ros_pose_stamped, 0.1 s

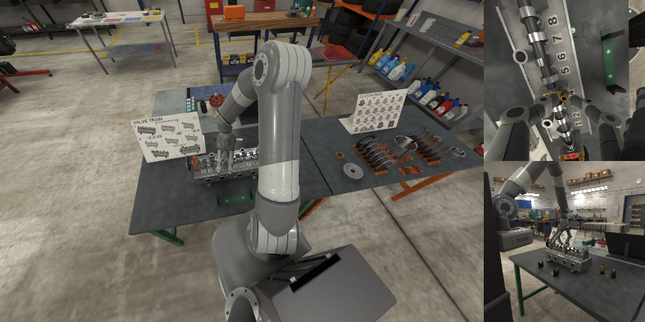R 545 -55 213, 0 0 -100, -85 53 0, 19, tips 0 -22 176, 30 124 157, 0 20 178, -30 125 157. Base. Head -26 55. Camera 5 125 959, 52 -25 -82, -44 -90 0
pose: {position: {x: 0.5454, y: -0.0555, z: 0.2133}, orientation: {x: -0.483, y: 0.876, z: 0.000, w: 0.002}}
gripper: {position: 0.0193}
thumb: {thumb_x: 0.0000, thumb_y: -0.0223, thumb_z: 0.1761}
index: {index_x: 0.0303, index_y: 0.1244, index_z: 0.1570}
middle: {middle_x: 0.0000, middle_y: 0.0203, middle_z: 0.1779}
ring: {ring_x: -0.0303, ring_y: 0.1246, ring_z: 0.1570}
base: {forward: 0.0000, left: 0.0000, turn_left: 0.000}
head: {pan: -0.459, tilt: 0.957}

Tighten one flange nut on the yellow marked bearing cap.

pose: {position: {x: 0.5455, y: -0.0554, z: 0.2082}, orientation: {x: -0.471, y: 0.882, z: 0.000, w: 0.002}}
gripper: {position: 0.0187}
thumb: {thumb_x: 0.0000, thumb_y: -0.0226, thumb_z: 0.1759}
index: {index_x: 0.0303, index_y: 0.1243, index_z: 0.1576}
middle: {middle_x: 0.0000, middle_y: 0.0198, middle_z: 0.1779}
ring: {ring_x: -0.0303, ring_y: 0.1247, ring_z: 0.1569}
head: {pan: -0.457, tilt: 0.958}
